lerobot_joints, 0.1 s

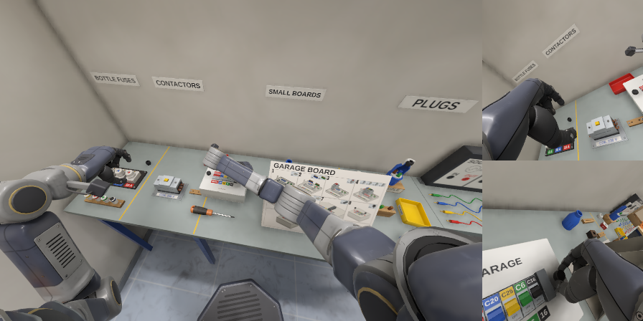R joints -7 52 -52 50 3 -106 113, 565 -89 94, 0 -4 -100, 29 -96 3, 6, tips 12 33 123, 17 63 124, 7 45 63, -10 43 56, -22 42 51. L joints 50 31 -24 126 39 -94 -6, 467 284 346, 38 -6 -92, -91 14 -39, 32, tips 15 -15 125, 15 -78 126, 7 -44 74, -10 -40 66, -22 -39 59. Torso joints 684. Base. Camera 112 -11 724, 66 -10 -74, -15 -99 0
{"right_j1.pos": -7.1, "right_j2.pos": 51.9, "right_j3.pos": -52.3, "right_j4.pos": 50.2, "right_j5.pos": 3.2, "right_j6.pos": -106.0, "right_j7.pos": 112.7, "right_grip.pos": 6, "right_thumb_x.pos": 12.0, "right_thumb_y.pos": 32.9, "right_thumb_z.pos": 123.3, "right_index_x.pos": 17.0, "right_index_y.pos": 62.6, "right_index_z.pos": 124.4, "right_middle_x.pos": 6.6, "right_middle_y.pos": 45.1, "right_middle_z.pos": 63.0, "right_ring_x.pos": -9.9, "right_ring_y.pos": 42.7, "right_ring_z.pos": 56.1, "right_little_x.pos": -22.0, "right_little_y.pos": 41.8, "right_little_z.pos": 50.7, "left_j1.pos": 50.5, "left_j2.pos": 31.4, "left_j3.pos": -23.6, "left_j4.pos": 126.4, "left_j5.pos": 39.3, "left_j6.pos": -93.8, "left_j7.pos": -6.3, "left_grip.pos": 33, "left_thumb_x.pos": 15.4, "left_thumb_y.pos": -14.5, "left_thumb_z.pos": 124.5, "left_index_x.pos": 15.1, "left_index_y.pos": -78.3, "left_index_z.pos": 125.7, "left_middle_x.pos": 6.6, "left_middle_y.pos": -43.9, "left_middle_z.pos": 74.4, "left_ring_x.pos": -9.8, "left_ring_y.pos": -40.4, "left_ring_z.pos": 66.0, "left_little_x.pos": -21.6, "left_little_y.pos": -39.4, "left_little_z.pos": 59.3, "t1.pos": 684.4, "forward.pos": 0.0, "left.pos": 0.0, "turn_left.pos": 0.0}

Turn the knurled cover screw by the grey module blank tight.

{"right_j1.pos": -9.8, "right_j2.pos": 53.9, "right_j3.pos": -49.6, "right_j4.pos": 45.0, "right_j5.pos": 4.0, "right_j6.pos": -107.3, "right_j7.pos": 116.7, "right_grip.pos": 0, "right_thumb_x.pos": 25.4, "right_thumb_y.pos": 64.8, "right_thumb_z.pos": 108.3, "right_index_x.pos": 20.8, "right_index_y.pos": 34.8, "right_index_z.pos": 111.3, "right_middle_x.pos": 6.6, "right_middle_y.pos": 44.3, "right_middle_z.pos": 63.7, "right_ring_x.pos": -10.0, "right_ring_y.pos": 42.8, "right_ring_z.pos": 55.9, "right_little_x.pos": -21.3, "right_little_y.pos": 41.0, "right_little_z.pos": 51.2, "left_j1.pos": 50.5, "left_j2.pos": 31.3, "left_j3.pos": -23.5, "left_j4.pos": 126.3, "left_j5.pos": 39.3, "left_j6.pos": -93.7, "left_j7.pos": -6.4, "left_grip.pos": 33, "left_thumb_x.pos": 15.3, "left_thumb_y.pos": -14.7, "left_thumb_z.pos": 124.5, "left_index_x.pos": 15.0, "left_index_y.pos": -78.5, "left_index_z.pos": 125.7, "left_middle_x.pos": 6.6, "left_middle_y.pos": -43.9, "left_middle_z.pos": 74.5, "left_ring_x.pos": -9.8, "left_ring_y.pos": -40.4, "left_ring_z.pos": 66.2, "left_little_x.pos": -20.8, "left_little_y.pos": -39.5, "left_little_z.pos": 59.5, "t1.pos": 684.5, "forward.pos": -0.1, "left.pos": -0.1, "turn_left.pos": 0.0}
